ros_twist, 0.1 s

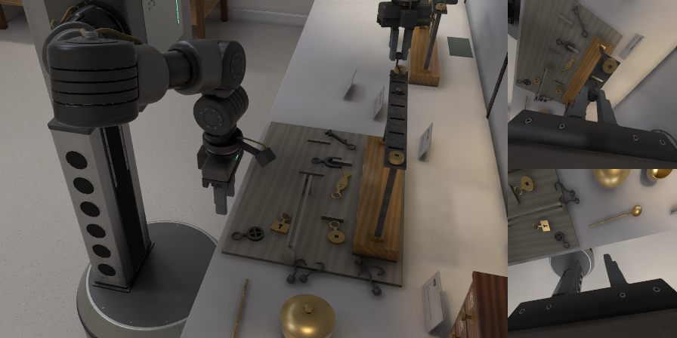R 367 -351 981, 0 0 -100, -1 -100 0, 42. L 666 128 1084, 6 -13 -99, 96 28 2, 17. Base. Camera 578 -1038 1647, -17 75 -64, 97 23 1

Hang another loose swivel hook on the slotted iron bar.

right_twist: {linear: {x: 0.000, y: 0.000, z: 0.000}, angular: {x: 0.00, y: 0.00, z: 0.00}}
right_gripper: {position: 0.042}
left_twist: {linear: {x: 0.030, y: -0.003, z: -0.024}, angular: {x: 0.00, y: 0.00, z: 0.00}}
left_gripper: {position: 0.015}
cmd_vel: {linear: {x: 0.000, y: 0.000}, angular: {z: 0.00}}
